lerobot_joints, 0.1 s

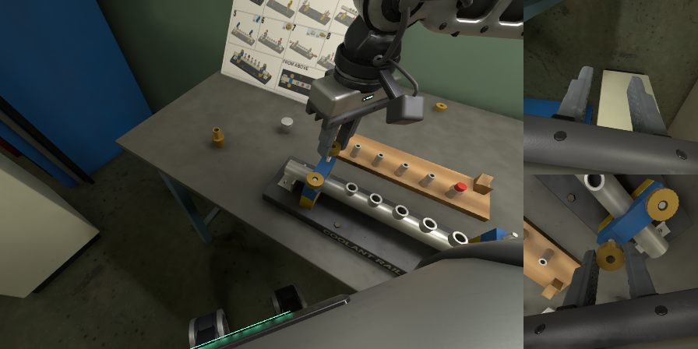R joints 104 62 -93 132 -79 93 -120, 319 -214 125, 0 0 -100, -17 99 0, 27. L joints 110 73 -82 116 -79 110 -101, 362 332 216, 8 6 -99, -56 83 0, 37. Torso joints 325. Base. Head -17 54. Camera 110 -22 389, 57 -18 -80, -30 -95 0
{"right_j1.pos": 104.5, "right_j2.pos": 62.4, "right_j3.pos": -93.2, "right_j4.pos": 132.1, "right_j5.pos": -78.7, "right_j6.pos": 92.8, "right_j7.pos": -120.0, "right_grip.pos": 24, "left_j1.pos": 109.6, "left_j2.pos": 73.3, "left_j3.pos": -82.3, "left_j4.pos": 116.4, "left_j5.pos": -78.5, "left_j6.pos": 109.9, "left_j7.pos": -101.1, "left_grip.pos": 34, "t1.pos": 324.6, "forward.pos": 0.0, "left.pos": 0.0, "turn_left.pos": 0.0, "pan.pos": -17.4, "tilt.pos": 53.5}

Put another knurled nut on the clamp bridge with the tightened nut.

{"right_j1.pos": 103.8, "right_j2.pos": 62.5, "right_j3.pos": -93.6, "right_j4.pos": 132.5, "right_j5.pos": -79.5, "right_j6.pos": 92.2, "right_j7.pos": -119.8, "right_grip.pos": 0, "left_j1.pos": 109.6, "left_j2.pos": 73.3, "left_j3.pos": -82.3, "left_j4.pos": 116.5, "left_j5.pos": -78.5, "left_j6.pos": 109.9, "left_j7.pos": -101.1, "left_grip.pos": 34, "t1.pos": 324.6, "forward.pos": 0.0, "left.pos": 0.0, "turn_left.pos": 0.0, "pan.pos": -17.5, "tilt.pos": 53.5}
